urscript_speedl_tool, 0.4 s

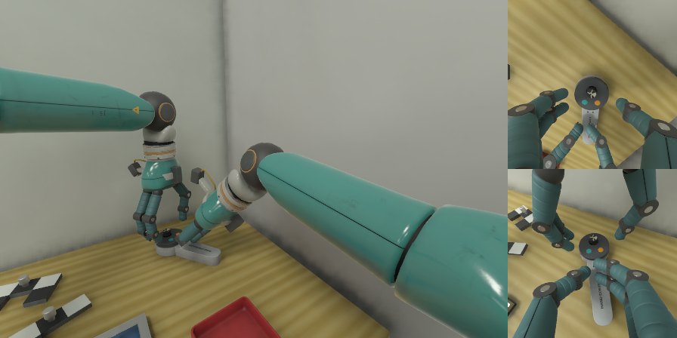R -131 257 383, -63 71 31, 44 0 90, 3, tips 0 -11 145, 12 9 146, -12 9 146. L -183 250 415, 0 100 0, 38 0 93, 69, tips 0 43 145, 12 -43 147, -12 -43 147. Base. Camera 1090, 0 29 96, 100 0 0

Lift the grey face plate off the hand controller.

speedl(in_tool([-0.020, 0.001, 0.027, -0.01, 0.00, 0.01]), a=5) # right
rq_move(249) # right
set_thumb([0.000, 0.000, 0.000]) # right
set_index([0.000, 0.000, 0.000]) # right
set_middle([0.000, 0.000, 0.000]) # right
speedl(in_tool([0.001, 0.000, 0.045, 0.00, 0.00, 0.00]), a=5) # left
rq_move(114) # left
set_thumb([0.000, 0.000, 0.000]) # left
set_index([0.000, 0.000, 0.000]) # left
set_middle([0.000, 0.000, 0.000]) # left
set_base([0.000, 0.000, 0.000])
